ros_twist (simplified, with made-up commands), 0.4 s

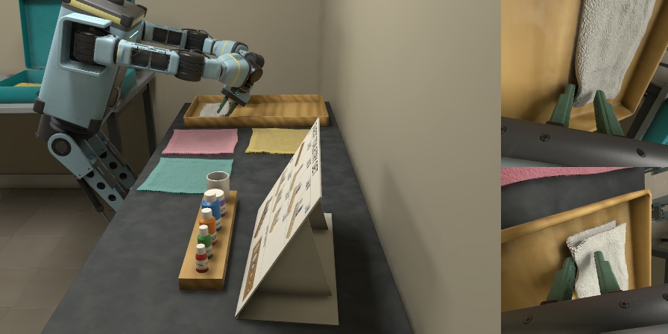R 484 -8 42, -57 6 -82, -82 9 57, 28. L 506 184 40, -56 5 -83, -82 9 56, 28. Base. Camera 527 -1906 624, 3 92 -40, 100 -4 -2

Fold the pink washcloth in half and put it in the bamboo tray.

right_twist: {linear: {x: 0.013, y: -0.002, z: 0.018}, angular: {x: 0.00, y: 0.00, z: 0.00}}
right_gripper: {position: 0.028}
left_twist: {linear: {x: 0.013, y: -0.002, z: 0.018}, angular: {x: 0.00, y: 0.00, z: 0.00}}
left_gripper: {position: 0.028}
cmd_vel: {linear: {x: 0.000, y: 0.000}, angular: {z: 0.000}}
